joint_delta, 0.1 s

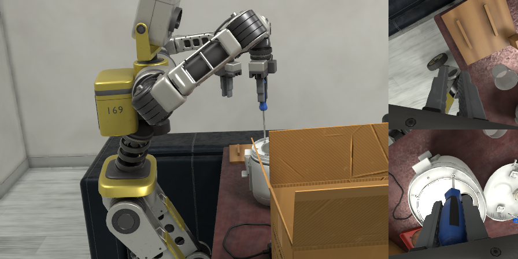R joints 126 5 -106 93 -55 78 102, 372 44 324, 2 0 -100, 40 91 1, 24. L joints 96 96 -87 127 96 -99 74, 291 391 243, -1 0 -100, 69 -73 0, 15. Torso joints 395. Base. Camera 128 -1618 817, 1 94 -33, 100 -4 -7

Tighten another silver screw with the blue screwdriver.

R461512542500460533240476 L499501499501499501500500 B500500500
